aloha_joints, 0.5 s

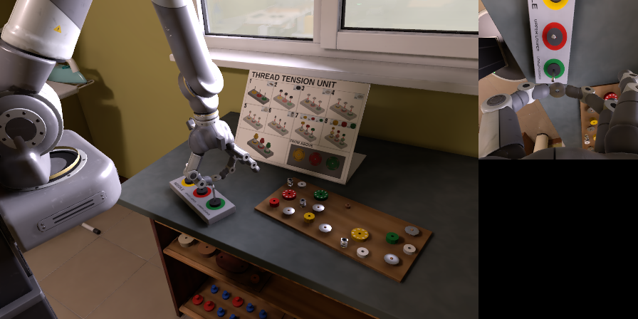R joints 17 30 16 135 -33 21 27, 429 -9 865, 1 0 -100, 99 -13 1, 26, tips 0 -27 158, 30 110 168, 0 22 160, -30 110 168. Torso joints 801. Camera -31 -678 1406, 54 66 -51, 74 -67 -9
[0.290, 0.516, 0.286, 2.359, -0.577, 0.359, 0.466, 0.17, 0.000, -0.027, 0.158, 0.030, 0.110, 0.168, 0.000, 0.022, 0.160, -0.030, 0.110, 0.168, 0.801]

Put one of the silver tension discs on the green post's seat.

[0.252, 0.538, 0.263, 2.372, -0.580, 0.323, 0.507, 0.07, 0.000, -0.025, 0.157, 0.030, 0.110, 0.168, 0.000, 0.019, 0.159, -0.030, 0.111, 0.168, 0.800]
